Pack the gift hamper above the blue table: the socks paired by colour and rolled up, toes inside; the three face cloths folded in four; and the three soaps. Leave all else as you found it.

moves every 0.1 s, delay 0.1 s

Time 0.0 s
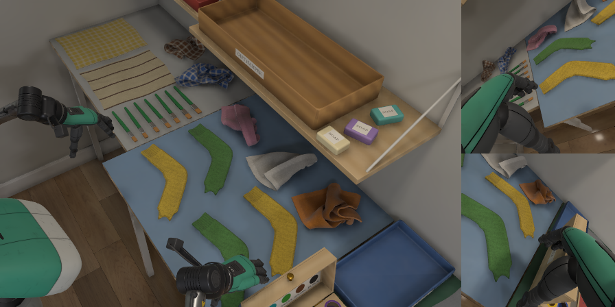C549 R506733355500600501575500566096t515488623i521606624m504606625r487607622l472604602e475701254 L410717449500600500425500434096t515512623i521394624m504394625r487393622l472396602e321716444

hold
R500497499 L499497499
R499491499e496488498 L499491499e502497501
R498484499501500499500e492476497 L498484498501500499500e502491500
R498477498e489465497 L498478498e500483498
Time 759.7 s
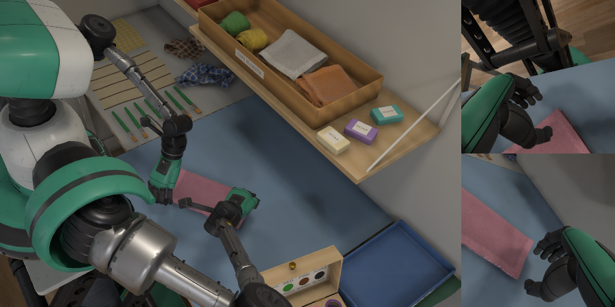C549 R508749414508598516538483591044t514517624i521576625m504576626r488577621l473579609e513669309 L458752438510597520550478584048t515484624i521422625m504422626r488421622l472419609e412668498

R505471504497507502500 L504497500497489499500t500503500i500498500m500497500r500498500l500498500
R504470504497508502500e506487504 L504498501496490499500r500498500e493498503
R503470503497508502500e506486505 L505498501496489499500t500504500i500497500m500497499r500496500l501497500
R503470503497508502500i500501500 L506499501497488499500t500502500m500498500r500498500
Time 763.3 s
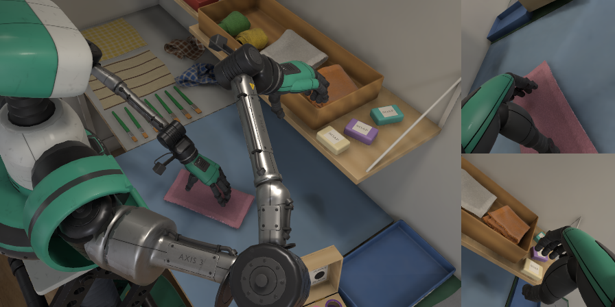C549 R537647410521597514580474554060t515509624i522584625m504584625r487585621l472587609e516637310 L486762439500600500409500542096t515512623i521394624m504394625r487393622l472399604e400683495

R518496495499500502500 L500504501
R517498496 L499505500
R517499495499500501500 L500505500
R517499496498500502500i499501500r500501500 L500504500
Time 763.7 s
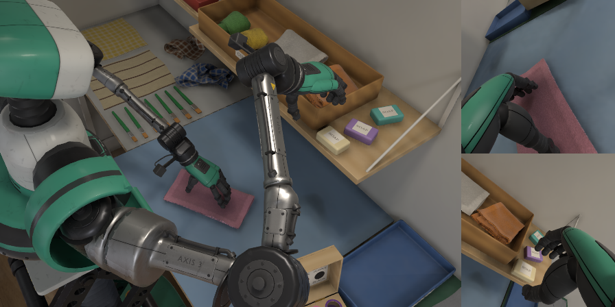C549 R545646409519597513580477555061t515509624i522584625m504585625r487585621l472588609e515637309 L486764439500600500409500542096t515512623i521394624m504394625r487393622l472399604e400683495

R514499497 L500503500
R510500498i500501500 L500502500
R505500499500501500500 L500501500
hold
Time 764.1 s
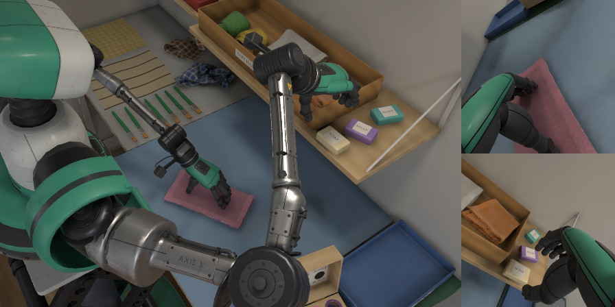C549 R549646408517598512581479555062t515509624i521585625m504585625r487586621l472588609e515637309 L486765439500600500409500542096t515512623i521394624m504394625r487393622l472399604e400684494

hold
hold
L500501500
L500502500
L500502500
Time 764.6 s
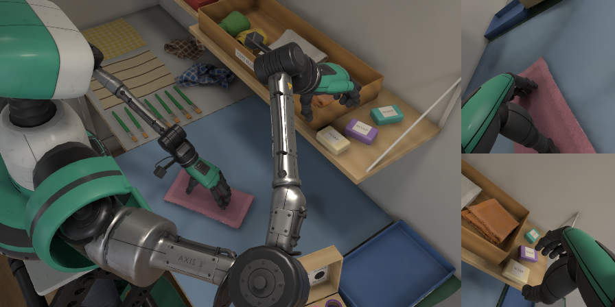C549 R549646408517598512581479554062t515509624i521585625m504585625r487586621l472588609e516637309 L486766439500600500409500542096t515512623i521394624m504393625r487393622l472399604e400684494

L500502500
L500503500
L500503500
hold
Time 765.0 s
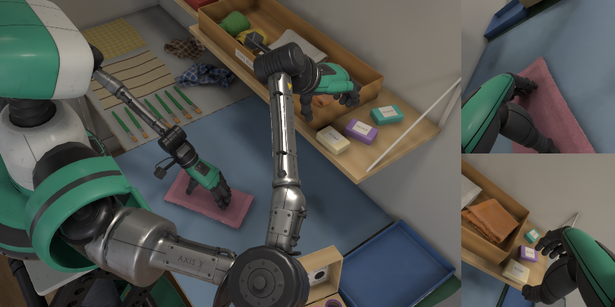C549 R549646408517598512581479554062t515509624i521585625m504585625r487586621l472588609e516637309 L486766439501600500409500542096t515513623i521394624m504394625r487393622l472399604e401684494

L499502500
Lt500496501i500502501m500501500r500504500l499500500
L500503500t500487503i500506502m500504500r500506500l500501501
Lt500478504i500511503m500506501
Li500511503m500508501r500506500l500502501
hold
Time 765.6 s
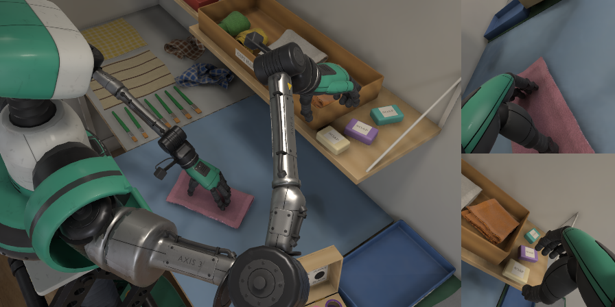C549 R549646407517598512581479554062t515509624i521585625m504585625r487586621l472588609e516637309 L487766439501600500409501542088t514501626i521401626m504397626r487399622l472400605e401684494

L499503501t501494501m500504500r500504500
R501500500 Lt501489501i500506501m500504500l500501501
L499503501t501485501i500508501m500505500
Lt501485500i500508500l500501501
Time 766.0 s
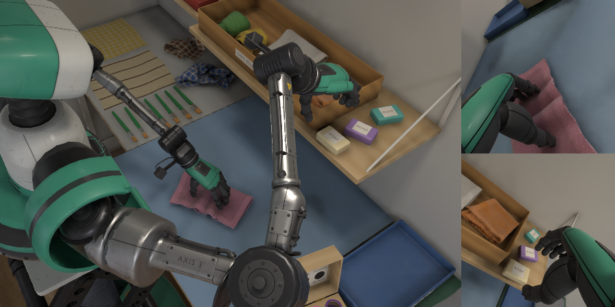C549 R549646407517598512581479554062t515509624i521585625m504585625r487586621l472588609e516637309 L487766439500600500409500542077t514496627i521405627m504402626r487404622l472403606e401684494

Lt501488500i500507500m500504500r500502500
L499503500t501491499m500503500r500503500l500501501
Lt501493499i500505500m500503500r500503500l500502501
L499502500t501493498i500505499m500503500r500503500l500503501
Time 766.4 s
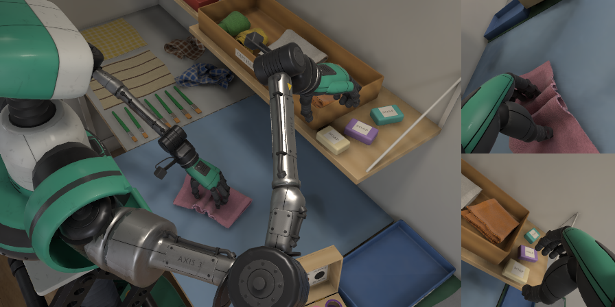C549 R549646407517598512581479554062t515509624i521585625m504585625r487586621l472588609e516637309 L486766439500600500409500542058t515482627i521412628m504407626r487406622l472405607e401684494

Lt501494498i500506499m500504500r500503500l500503501
L499503501t501486495i500516497m500516499r500507500l500506501
Lt501494497i500511498m500513499r500512500l500510501
Lt500498499i500509499m500511500r500515500l500514501
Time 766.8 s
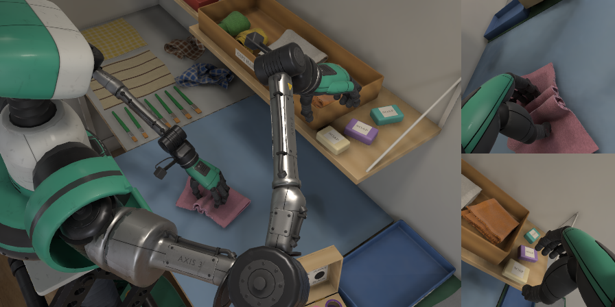C549 R549646407517598512581479554062t515509624i521585625m504585625r487586621l472588609e516637309 L486766439500600500409500542036t516472623i521424625m504418625r487413622l473412609e401684494

Lt500503501m500506500r500515500l500514500
L499502500t500504501i500502500l500510500
L499503500i500502500m500503500r500507500l500506500
Lr500504500l500503500
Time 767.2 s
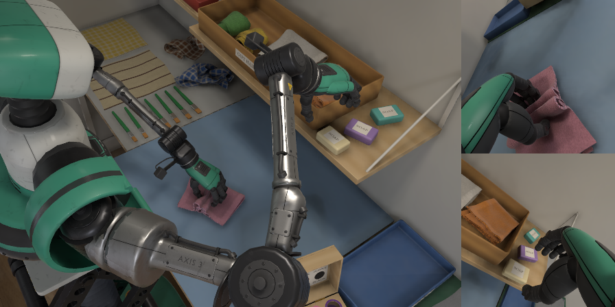C549 R549646407517598512581479554062t515509624i521585625m504585625r487586621l472588609e516637309 L487766439501600500409501542032t516473623i521428625m504425625r487428622l473427609e401685494

Lt499503501i500501500l500502500
L498503501m500501500r500502499
Ll500501500
Lt500503500i500499500m500499500r501500500l500499500
Lt500509501i500493501m500494501r500492501l500493501
Lt500515501i500488501m500489501r500486501l500484501
Lt500515500i500487500m500488500r500484500l500484500
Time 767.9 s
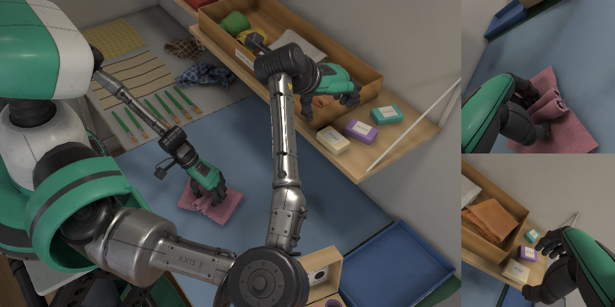C549 R549646407517598512581479554062t515509624i521585625m504585625r487586621l472588609e516637309 L486766439501600500409501542039t515479624i521426626m504424625r488427622l472425610e401685494

Lt500513500i500488500m500490500r500488499
Lt500510500i500491499m500493500r500494499
Lt500507500i500494499
Lm500497500l500499499
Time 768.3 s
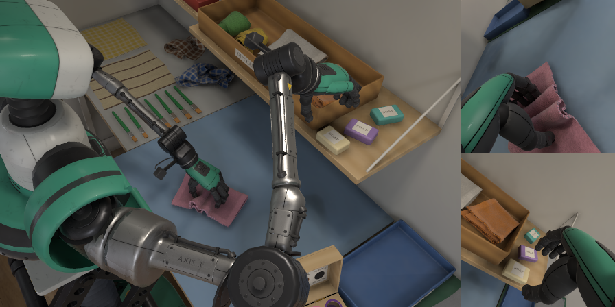C549 R549646407517598512581479554062t515509624i521585625m504585625r487586621l472588609e516637309 L486766439501600500409501542066t515494625i521413625m504413625r487413621l472412610e401685494

Lt500499500i500501500m500499500r500504500l500503500
Lt500489500i500507501m500503500r500505500l500504500
Lt501479499i500511501m500506500l500502499
Lt502475497i500513500m500507500l499499498
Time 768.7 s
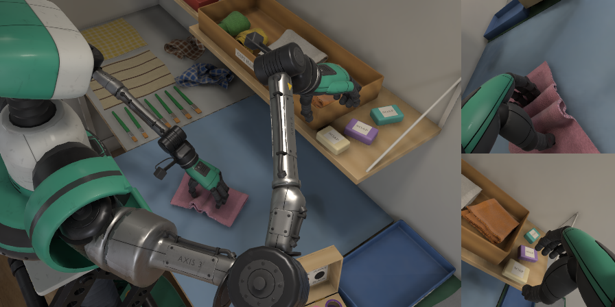C549 R549646407517598512581479554062t515509624i521585625m504585625r487586621l472588609e516637309 L486766439501600500409500542066t515493624i521413625m504412625r487416621l473417611e401685494

Lt502478496i500513498m500508499r500505500l499501498
Lt501488497i500511498m500509499r500509500l499506498
Lt500496499i500507499m500506500r500507500
Lt499506502i500500501m500502501r500502500l500501500
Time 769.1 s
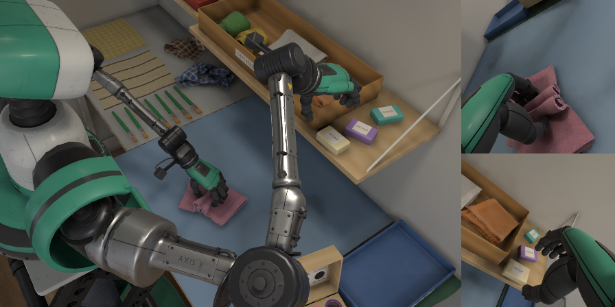C549 R549646407517598512581479554062t515509624i521585625m504585625r487586621l472588609e516637309 L486767439501600500409501542027t517468621i521428624m504423624r487424621l472423609e401685494

Lt499514503i500495501m500498501r500497500l500496500
Lt499516503i500493501m500497501r500496500
Lt499514502i500493501m500497501l500497500
Lt499511501i500494501
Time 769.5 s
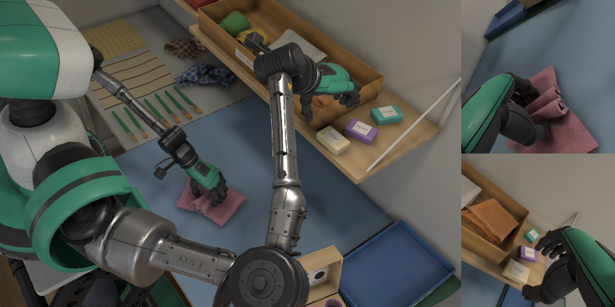C549 R549646407517598512581479554062t515509624i521585625m504585625r487586621l472588609e516637309 L486766439501600500409501542041t515480624i521425625m504423625r487422621l472420609e401685494

Lt499509500i500495500m500498501
Lt500507500
Lt501496500i500501500m500501500r500505500l500505500
Lt501486499i500507500m500503500r500506500l500507500
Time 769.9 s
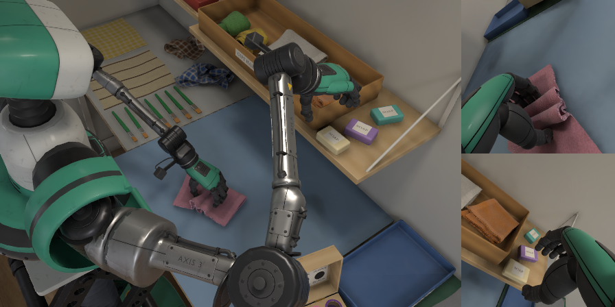C549 R549646407517598512581479554062t515509624i521585625m504585625r487586621l472588609e516637309 L486766439501600500409500542052t514488624i521421625m504421625r487421621l472419609e401685494

Lt502477496i500511499m500505499
Lt502475495i500512498m500506499
Lt501481495i500511498m500507499r500504500l500503500
Lt500493499i500507499r500505500l500505500
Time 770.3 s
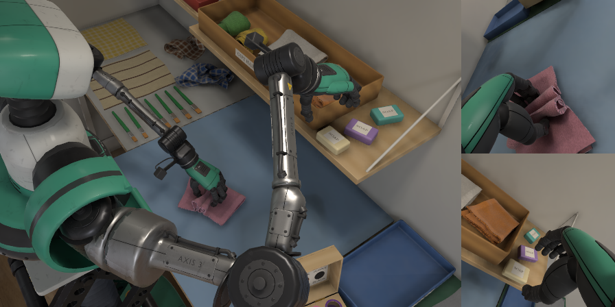C549 R549646407517598512581479554062t515509624i521585625m504585625r487586621l472588609e516637309 L486766439501600500409501542022t516466621i521431624m504427624r487427621l472426609e401685494

Lt500498500m500505500r500506500l500505500
Lt500500501i500505500r500505500l500505500
L499503501t501494499i500508499m500504500
Lm500504500r500503500l500503500
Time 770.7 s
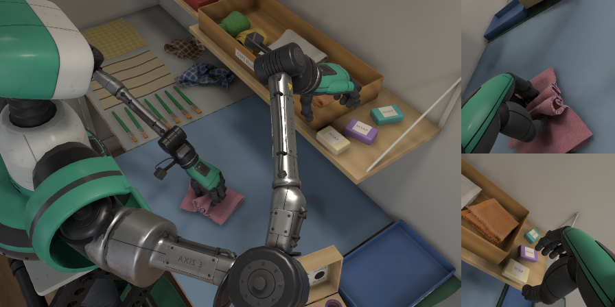C549 R549646407517598512581479554062t515509624i521585625m504585625r487586621l472588609e516637309 L487766439501600500409501542018t516465622i521433625m504431625r487434622l472433609e401685494

Lt501487496i500511497m500506499r500503500l500503500
Lr500503500
Lt501486495i499511497m500506498r500503500l500502500
Lt502487495i499511497
Lt502487495m500505499l500501500
Lr500502500
Lt502487495i500511497m501506499l500501500
L498504501
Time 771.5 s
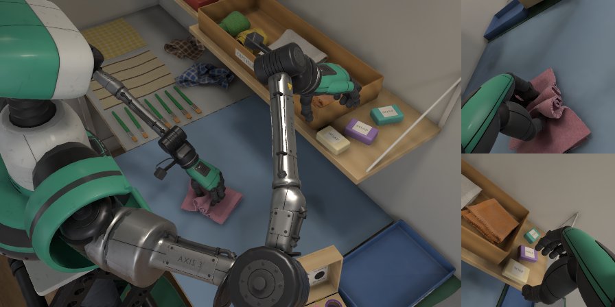C549 R549646407517598512581479554062t515509624i521585625m504585625r487586621l472588609e516637309 L487766439501600500409501542013t515463622i521435625m504434625r487437622l472437609e401685494

Lt502486495r500502499
L498503501i499512497r500503499l500501500
hold
Lm500506498
hold
Ll500501500
Lt502485494
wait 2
Lt502487496i499511497l500499500
Lt501496499i499506498m500503499r500499500l500496500
Lt500508502i500498500m500497500r500494500l500491500
Lt500512502i500495500m500496500r500492500l500491500
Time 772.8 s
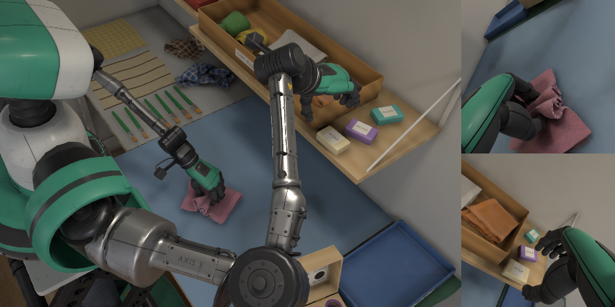C549 R549646407517598512581479554062t515509624i521585625m504585625r487586621l472588609e516637309 L486766439501600500409501542016t515466623i521435625m504434625r487436622l472434609e401685494

L499503501t500512502i500495500m500496501
Lt500510501i500495500m500497501
Li500496501
L499502501t501506501m500498501
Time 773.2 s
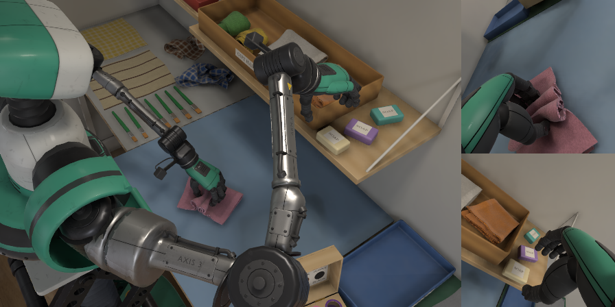C549 R549646407517598512581479554062t515509624i521585625m504585625r487586621l472588609e516637309 L486766439501600500409501542029t515475624i521431625m504431625r487431622l472429609e401685494

Lt501508501i500494501m500495501r500497500l500497500
Lm500495501
Lt500508500i500492500m500492500r500495500l500495500
Lt500507500i500493500m500493500
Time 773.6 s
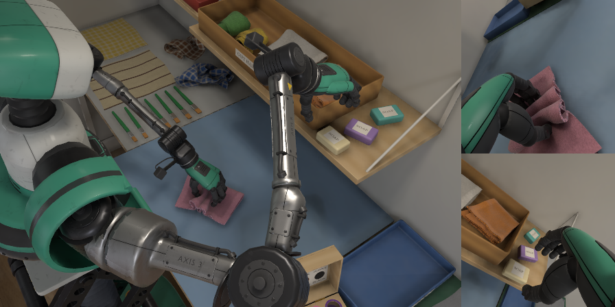C549 R549646407517598512581479554062t515509624i521585625m504585625r487586621l472588609e516637309 L486766439501600500409500542040t515482625i521426626m504427625r487427622l472425609e401685494

hold
Lt500503500
Lt500504500i500495500m500495501r500497500l501497500
hold
L499502500t500506499i500494499m500494500r500496500l500496500
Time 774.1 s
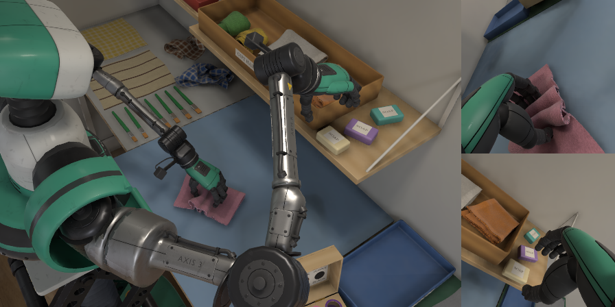C549 R549646407517598512581479554062t515509624i521585625m504585625r487586621l472588609e516637309 L486766439501600500409500542051t515486624i521420625m504420625r487423622l473421609e401685494

Li500495500m500495500l500497500
Lt500507500i500494500m500493500r500495500l500495500
hold
Lt500507500i500494500m500493500r500495500l500495500
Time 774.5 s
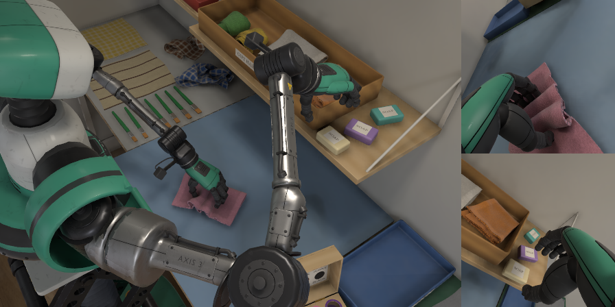C549 R549646407517598512581479554062t515509624i521585625m504585625r487586621l472588609e516637309 L486766439501600500409500542063t515493624i521414625m504415625r487418622l473415609e400685494

hold
Lt501506500i500494500m500493500r501495500
L500503501l500498499
Lt501506500i500494500m500493500r500495500l500495499
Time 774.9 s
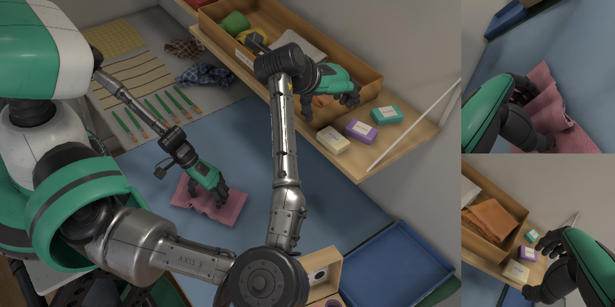C549 R549646407517598512581479554062t515509624i521585625m504585625r487586621l472588609e516637309 L486766439501600500409500542074t515498624i521409625m504409625r487413622l472412609e400685494

L499502500i500496499l500496499
Lt500506499i500494499m500493500r500495500l500495498
hold
Lt500502500i501498500m500497500
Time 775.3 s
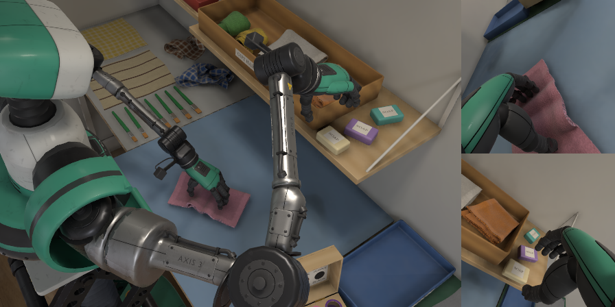C549 R549646407517598512581479554062t515509624i521585625m504585625r487586621l472588609e516637309 L486766439500600500409500542086t516503624i521403625m504403625r487407622l473407608e401685494

Lt500498501i500502501r500501500l499499500
Lt500488502i500508502m500503501r500504500l499500500
Lt500480501i500512501m500506500
Lt501473500i500515501m500508501
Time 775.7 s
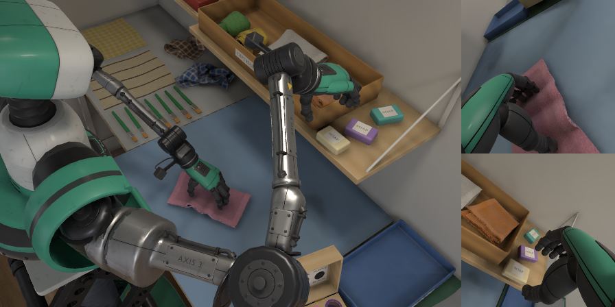C549 R549646407517598512581479554062t515509624i521585625m504585625r487586621l472588609e516637309 L486766439501600500409501542075t515496625i521408626m504404625r488409622l472408608e401685494

L499503501i500512500m500507500r500502500l500501500
Lt500489498i500509499m500507500r500506500l500506501
Li500508499m500508500r500511500l500510501
Li500507499m500508500r500512500l500511501
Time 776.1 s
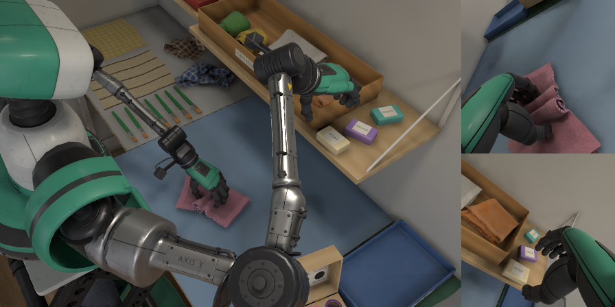C549 R549646407517598512581479554062t515509624i521585625m504585625r487586621l472588609e516637309 L486766439501600500409501542046t516478624i521420625m504414625r488416622l472415609e401685494

Lt500501500i500505500m500506500r500509500l500508500
Lm500505500r500506500l500505500
Ll500503500
Lt500502501r500503500l500502500
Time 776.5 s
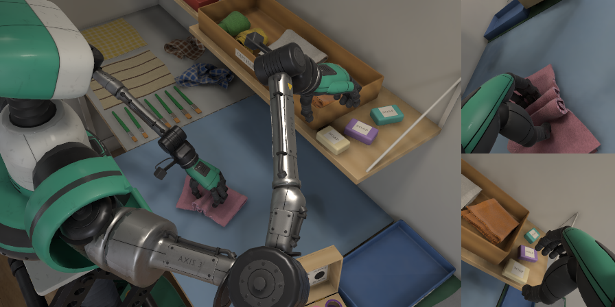C549 R549646407517598512581479554062t515509624i521585625m504585625r487586621l472588609e516637309 L486766439501600500409501542041t516478624i521424625m504420625r488426622l472424609e401685494

Lr500503500l500502500
Lt499503500i500500501r500501500l501500500
Lt499510501i500493501m500494501r500491501l500492500
Lt499520501i500484501m500487501r500483501l500484499
Lt500521500i500481499m500484500r500483500l500483497
Lt501518499i500484498m500487499r500483498
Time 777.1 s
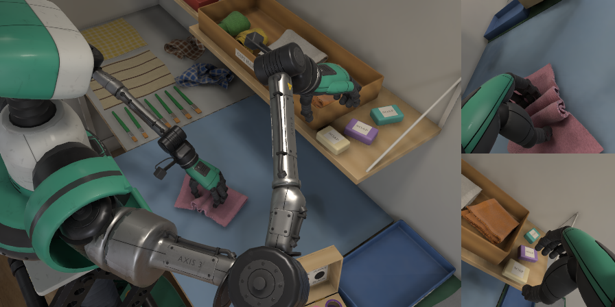C549 R549646407517598512581479554062t515509624i521585625m504585625r487586621l472588609e516637309 L486766439501600500409501542055t515487625i521418626m504415626r488418623l472416610e400685494

Lt501513498i500489498m500491499r500490498
Lt500509499i500493499r500496499
hold
Lt500505500i500495500m500496501r500498500l500498499
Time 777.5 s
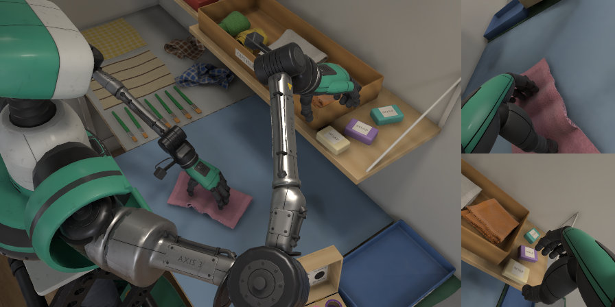C549 R549646407517598512581479554062t515509624i521585625m504585625r487586621l472588609e516637309 L486766439500600500409500542091t515507624i521401625m504401624r488403621l473405607e400685494

hold
Lt501504499i500496499m500495500r500496500l500496499
Li500498500
Lt501504499i500496499m501495500r500496500l500496499
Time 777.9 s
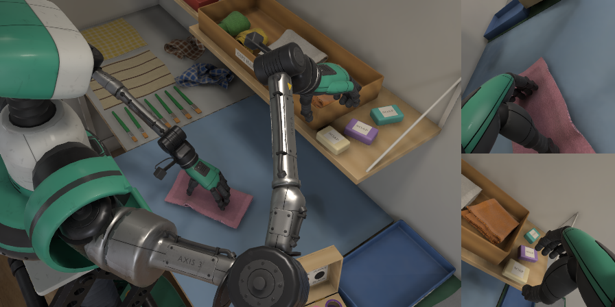C549 R549646407517598512581479554062t515509624i521585625m504585625r487586621l472588609e516637309 L486766439501600500409501542096t515511623i521396624m504397625r487399621l472401605e400685494

Lr500497500l500496498
Lt500502499
Lt500500499i500501500
L500503500t500502499i500499499m500496500r500497500l499498499
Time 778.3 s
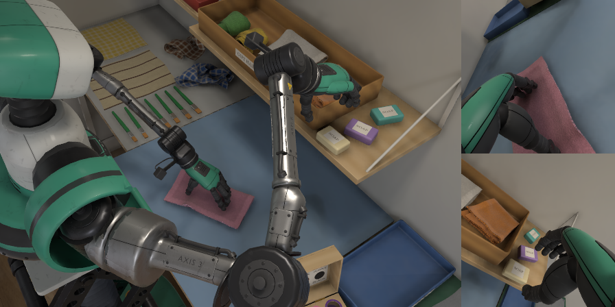C549 R549646407517598512581479554062t515509624i521585625m504585625r487586621l472588609e516637309 L486767439501600500409501542096t515513622i521393624m504394625r487396621l472398603e400685494

hold
L499502500t502501499
Lt501500499i500501500
Lt502499500i500502501
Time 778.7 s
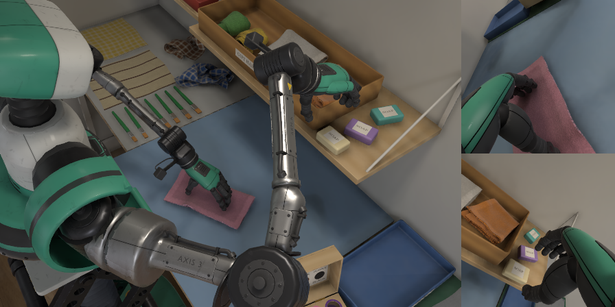C549 R549646407517598512581479554062t515509624i521585625m504585625r487586621l472588609e516637309 L486767439501600500409501542096t516514622i521392623m504392625r487394621l472396603e400685494

L500502500t502498500
Lt502497501i500502501m499499500
Lt503496501i500502501
Lt502496501i500502501
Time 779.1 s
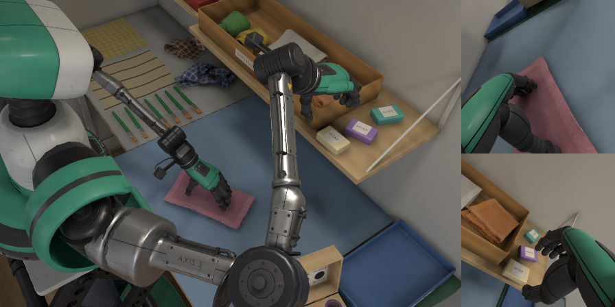C549 R549646407517598512581479554062t515509624i521585625m504585625r487586621l472588609e516637309 L486767439501600500409501542096t518512622i521393624m504392625r487393621l472396603e400685494

Li500503501m499500500
Li500504501
Lt499498501i500504501
Li500504501
Li500504501m500501500
Lt500499500i500505501
L499503501t501499500i500505501
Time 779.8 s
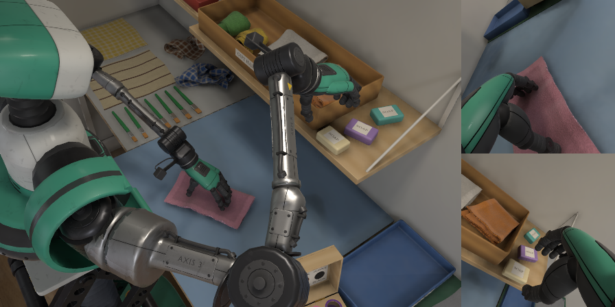C549 R549646407517598512581479554062t515509624i521585625m504585625r487586621l472588609e516637309 L486767439501600500409501542096t518510623i521398625m504393625r487393621l472396603e400685494

Li500505501
Lt499498501i500505502m500501501
L499502501i500506502
Li500507502
